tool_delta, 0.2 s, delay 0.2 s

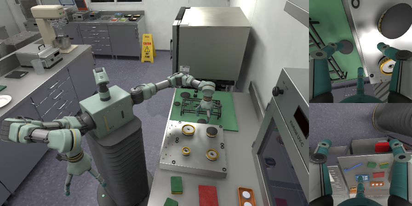R -319 727 460, 0 100 0, 73 0 68, 142, tips 0 -82 147, 71 41 147, -71 41 147. L 325 941 1073, 1 100 -5, 7 -5 -100, 90, tips 0 53 147, 46 -27 146, -46 -26 146. Base. Camera 1080, -3 60 80, 100 5 0

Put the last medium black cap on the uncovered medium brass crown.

R500500500 L508424549499499500501t500500500i500500500m499499500 B500500500
